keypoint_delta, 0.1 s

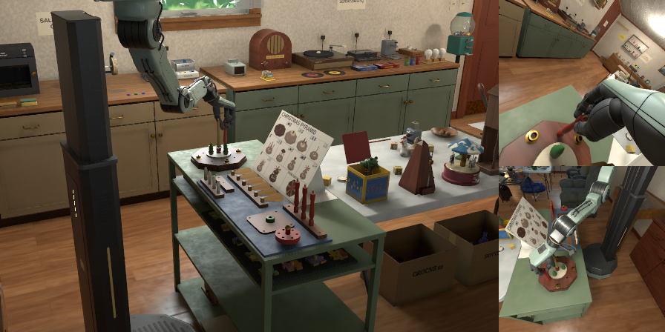R -110 818 2491, 7 100 4, 70 -8 71, 6, tips 19 44 149, 31 69 149, 7 69 150, -14 51 67. Base. Camera 1772, 0 38 92, 100 -1 0

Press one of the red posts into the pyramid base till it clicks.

R500503500504500504496501496t502517494i497491497m500490496r500500500 B500500500
